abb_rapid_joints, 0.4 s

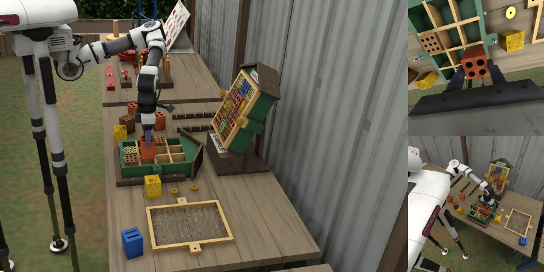R joints 10 109 94 118 74 78 -106, 389 -400 924, -1 0 -100, -34 -94 0, 50. Torso joints 618. Base. Camera -198 -1605 1730, 49 71 -51, 84 -54 6
MoveAbsJ [9.9,108.9,93.6,118.1,74.4,78.2,-105.8], vmax, fine, tool0;
g_MoveTo 50.3;
Set_torso [617.8];
Set_base [0.0,0.0,0.0];

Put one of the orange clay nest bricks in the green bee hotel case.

MoveAbsJ [12.5,106.7,96.5,114.1,72.7,79.7,-103.5], vmax, fine, tool0;
g_MoveTo 41.1;
